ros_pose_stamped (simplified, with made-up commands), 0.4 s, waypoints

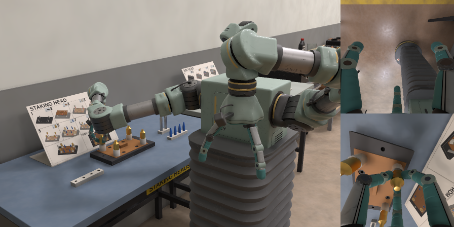R 137 -691 83, 0 0 -100, -24 -97 0, 20, tips 0 -18 145, 16 9 145, -16 9 145. L 486 229 366, 0 0 -100, 51 -86 0, 142, tips 0 82 147, 71 -41 147, -71 -41 147. Base. Camera 1139 570 698, -74 -61 -30, -63 77 -2
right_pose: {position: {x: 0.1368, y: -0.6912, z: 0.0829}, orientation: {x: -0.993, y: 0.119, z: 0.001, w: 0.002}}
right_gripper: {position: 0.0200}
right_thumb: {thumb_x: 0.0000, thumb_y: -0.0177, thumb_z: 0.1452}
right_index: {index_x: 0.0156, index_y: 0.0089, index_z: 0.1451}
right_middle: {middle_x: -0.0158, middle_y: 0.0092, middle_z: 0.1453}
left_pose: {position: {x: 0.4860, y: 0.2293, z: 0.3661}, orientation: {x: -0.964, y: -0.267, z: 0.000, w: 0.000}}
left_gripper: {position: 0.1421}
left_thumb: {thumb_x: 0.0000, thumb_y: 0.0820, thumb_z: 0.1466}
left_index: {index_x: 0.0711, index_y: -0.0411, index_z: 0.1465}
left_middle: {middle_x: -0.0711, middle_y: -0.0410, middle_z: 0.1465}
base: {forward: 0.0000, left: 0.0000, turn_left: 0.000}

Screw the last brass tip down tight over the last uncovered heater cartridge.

right_pose: {position: {x: 0.1373, y: -0.6918, z: 0.0821}, orientation: {x: -0.859, y: 0.511, z: -0.002, w: 0.001}}
right_gripper: {position: 0.0052}
right_thumb: {thumb_x: -0.0010, thumb_y: 0.0029, thumb_z: 0.1335}
right_index: {index_x: -0.0112, index_y: -0.0031, index_z: 0.1272}
right_middle: {middle_x: 0.0112, middle_y: -0.0077, middle_z: 0.1253}
left_pose: {position: {x: 0.4862, y: 0.2290, z: 0.3660}, orientation: {x: -0.964, y: -0.267, z: 0.000, w: 0.000}}
base: {forward: 0.0002, left: 0.0000, turn_left: 0.000}
